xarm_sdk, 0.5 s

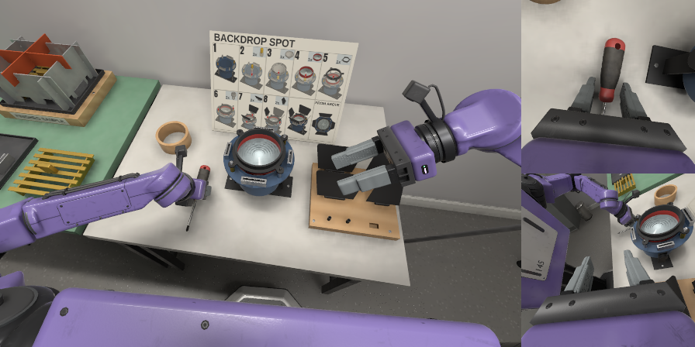R 348 -120 1054, -16 85 -50, 96 1 -29, 56. L 432 211 779, 42 -3 -91, -8 -100 0, 46. Base. Head 4 59. Camera 118 5 1415, 51 4 -86, 8 -100 0
right.set_servo_cartesian([347.6, -119.9, 1053.8, -149.6, -54.5, 64.8])
right.set_gripper_position(508)
left.set_servo_cartesian([431.6, 211.0, 779.0, -180.0, -25.1, -4.5])
left.set_gripper_position(420)
base.move(0.0, 0.0, 0.0)
head.move(4.5, 58.9)

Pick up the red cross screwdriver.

right.set_servo_cartesian([347.5, -119.9, 1053.9, -149.5, -54.5, 64.8])
left.set_servo_cartesian([432.4, 210.2, 796.3, -180.7, -25.7, -6.0])
left.set_gripper_position(12)
